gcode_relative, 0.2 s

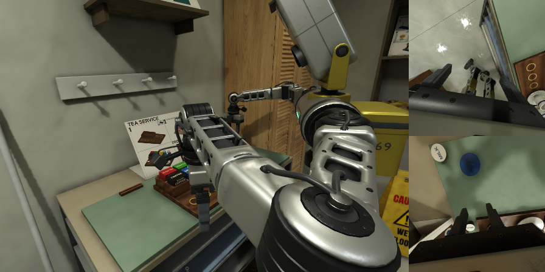R 404 -460 133, 0 0 -100, -93 37 0, 42. L 321 294 198, 0 0 -100, 44 -90 0, 110. Base. Camera 169 664 501, 33 -89 -31, -94 -33 -4

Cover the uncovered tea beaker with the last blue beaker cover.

T1 G91 G1 X-19.4 Y-47.0 Z-26.7 A0.2 B-0.1 C0.6 S41.9
T2 G91 G1 X0.0 Y0.0 Z0.0 A0.0 B0.0 C0.0 S110.0
